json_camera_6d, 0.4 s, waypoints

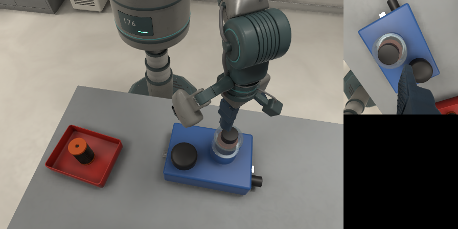R 130 19 577, 3 53 85, -82 49 -28, 90. Base. Camera 790, -3 -52 -85
{"arm": {"position": [0.130, 0.019, 0.577], "rotation": [0.565, 0.692, -0.450, -0.825, 0.493, -0.277], "gripper": 0.090}, "base": [0.000, 0.000, 0.000]}

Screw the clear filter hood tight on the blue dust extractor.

{"done": true}
